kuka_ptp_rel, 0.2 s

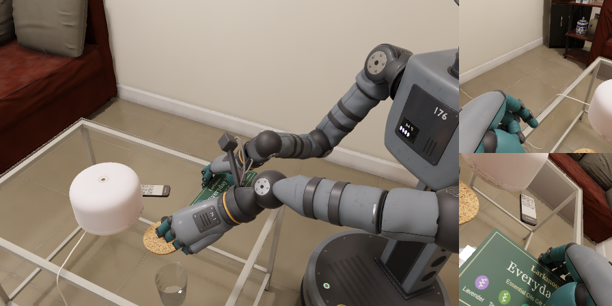R joints 19 13 -18 107 -17 -106 57, 455 -221 34, -2 -1 -100, 66 -75 -1, 94, tips 14 -9 124, 21 100 125, 4 100 126, -13 100 122, -28 96 106. L joints 99 17 -114 75 61 -35 107, 620 -32 174, 15 -55 -82, -97 -24 -2, 33, tips 15 -14 124, 15 -80 126, 6 -44 74, -10 -40 66, -21 -39 60. Torso joints 450. Camera 711 427 739, -30 -71 -63, -94 35 4

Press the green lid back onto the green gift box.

R: PTP_REL {A1 -0.45, A2 -0.05, A3 -0.07, A4 -0.64, A5 -0.11, A6 0.96, A7 0.42}
R: GRIP(78.9)
L: GRIP(32.8)
